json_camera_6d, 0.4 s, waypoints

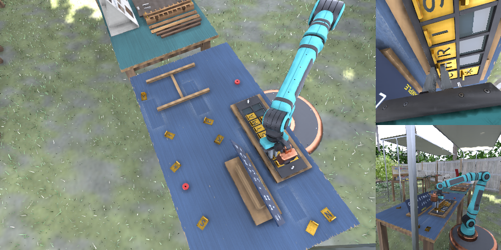R 392 137 1054, 21 70 69, 93 -37 10, 11. Base. Camera 1918, -10 -48 -87
{"arm": {"position": [0.392, 0.137, 1.054], "rotation": [-0.319, -0.616, 0.720, 0.925, -0.367, 0.096], "gripper": 0.011}, "base": [0.000, 0.000, 0.000]}

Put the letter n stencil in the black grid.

{"arm": {"position": [0.393, 0.133, 1.044], "rotation": [-0.310, -0.620, 0.721, 0.929, -0.360, 0.090], "gripper": 0.024}, "base": [0.000, 0.000, 0.000]}
